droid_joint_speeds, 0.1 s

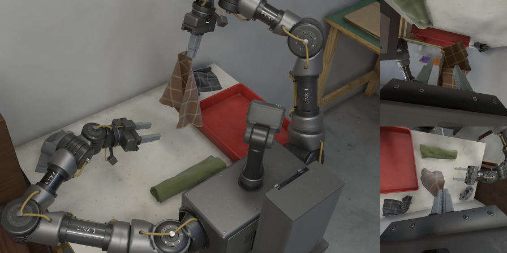R joints 163 11 -141 70 3 95 -156, 440 -93 391, -9 33 -94, -23 91 34, 2. L joints 102 52 -83 123 -22 29 97, 429 69 160, -10 -95 -31, 99 -11 0, 50. Torso joints 455. Base. Camera -474 658 1212, 56 -46 -69, -61 -79 3

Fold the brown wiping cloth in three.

[0.00, 0.00, 0.00, 0.00, 0.00, 0.00, -0.01, 1.00, -0.01, -0.01, 0.00, 0.01, 0.00, -0.02, 0.01, 0.52, 0.000, 0.000, 0.000, 0.00]
